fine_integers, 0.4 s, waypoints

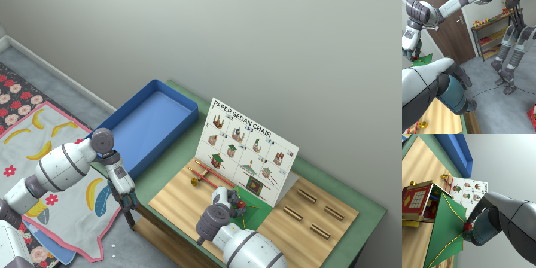R 747 18 266, 56 -37 -74, 55 84 0, 10, tips 22 37 153, 24 80 154, 9 56 79. L 533 398 215, -21 -1 -98, 13 99 -3, 40, tips 22 -28 153, 30 -88 154, 6 -88 155. Base. Camera 97 -448 1761, 44 41 -80, 60 -80 -8
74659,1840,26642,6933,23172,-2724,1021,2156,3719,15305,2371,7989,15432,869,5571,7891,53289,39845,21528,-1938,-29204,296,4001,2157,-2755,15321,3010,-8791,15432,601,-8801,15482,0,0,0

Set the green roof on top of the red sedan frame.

72610,8557,25642,6660,23300,-2613,0,2258,4811,15031,2516,6935,15145,872,5492,7951,53202,39898,21523,-1827,-29184,443,4005,2171,-2729,15323,3005,-8722,15431,605,-8736,15479,21,1,1
